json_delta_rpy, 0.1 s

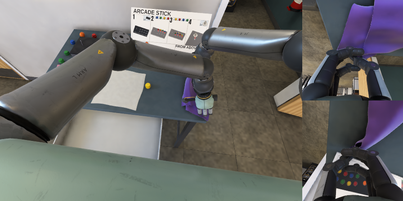R 709 -147 835, 32 0 -95, -47 87 -15, 0, tips 0 -7 143, 23 -14 125, 0 10 146, -23 -14 125. L 478 -219 818, -1 -34 -94, 100 -1 -1, 0, tips 0 0 142, 23 14 124, 0 -13 146, -23 14 124. Base. Head 8 60. Camera 122 8 1477, 49 7 -87, 14 -99 0

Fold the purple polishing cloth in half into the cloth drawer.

{"left": {"position": {"x": -0.1, "y": 1.1, "z": 3.5}}}
